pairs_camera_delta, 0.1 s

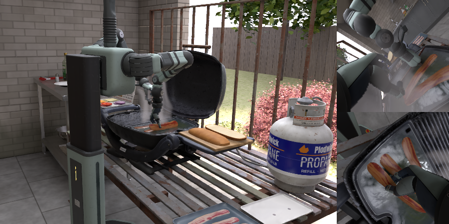R -55 88 1827, 40 88 -24, -57 45 69, 0, tips 12 31 104, 20 42 105, 5 44 105, -8 36 48. L -102 -73 1929, 22 98 -3, -62 16 77, 35, tips 13 -7 93, 13 -72 94, 5 -36 62, -8 -34 55. Base. Camera 772, 2 -97 -24

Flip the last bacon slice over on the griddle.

R: position x=+1 y=+6 z=+2 rotation rx=+0.1 ry=-0.2 rz=-0.1 grip=+1 thumb thumb_x=+1 thumb_y=+7 thumb_z=-2 index index_x=-2 index_y=-5 index_z=-2 middle middle_x=+0 middle_y=-3 middle_z=-1 ring ring_x=+0 ring_y=+0 ring_z=+0 | L: position x=+0 y=+0 z=+0 rotation rx=+0.0 ry=+0.0 rz=+0.1 grip=+1 thumb thumb_x=+0 thumb_y=+0 thumb_z=+0 index index_x=+0 index_y=+0 index_z=+0 middle middle_x=+0 middle_y=+0 middle_z=+0 ring ring_x=+0 ring_y=+0 ring_z=+0 | base forward=+0 left=+0 turn_left=+0.0
